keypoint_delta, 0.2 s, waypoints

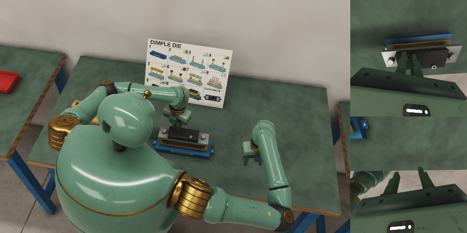R 315 1182 677, 0 100 0, 100 0 3, 49. L 12 1220 879, 0 100 -1, 88 0 -48, 12. Base. Camera 1352, 0 79 61, 100 0 0

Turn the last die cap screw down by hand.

R499500500 L499500500488501493513501508 B500500500
